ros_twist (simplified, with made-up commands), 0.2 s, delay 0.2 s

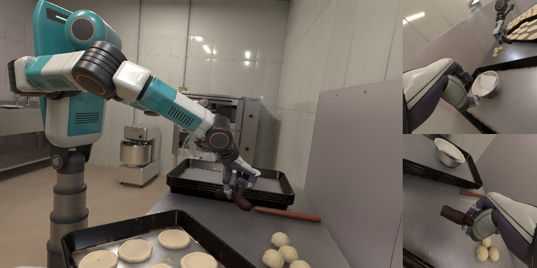R 671 -27 128, 0 0 -100, 50 86 0, 14, tips 15 32 122, 24 62 123, 6 60 123, -8 29 66, -17 31 58. L 494 441 229, 33 -24 -91, -75 53 -41, 38, tips 15 -21 122, 21 -74 123, 4 -74 122, -12 -75 119, -28 -76 107. Camera 794 -738 399, -32 94 -14, 94 33 9

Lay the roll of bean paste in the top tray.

right_twist: {linear: {x: -0.129, y: 0.179, z: 0.020}, angular: {x: -0.01, y: -0.01, z: 0.26}}
right_gripper: {position: 0.000}
right_thumb: {thumb_x: 0.000, thumb_y: 0.000, thumb_z: 0.000}
right_index: {index_x: 0.000, index_y: 0.000, index_z: 0.000}
right_middle: {middle_x: 0.000, middle_y: 0.000, middle_z: 0.000}
right_ring: {ring_x: 0.000, ring_y: 0.000, ring_z: 0.000}
right_little: {little_x: 0.000, little_y: 0.000, little_z: 0.000}
left_twist: {linear: {x: 0.000, y: 0.000, z: 0.000}, angular: {x: 0.00, y: 0.00, z: 0.00}}
left_gripper: {position: 0.038}
left_thumb: {thumb_x: 0.000, thumb_y: 0.000, thumb_z: 0.000}
left_index: {index_x: 0.000, index_y: 0.000, index_z: 0.000}
left_middle: {middle_x: 0.000, middle_y: 0.000, middle_z: 0.000}
left_ring: {ring_x: 0.000, ring_y: 0.000, ring_z: 0.000}
left_little: {little_x: 0.000, little_y: 0.000, little_z: 0.000}
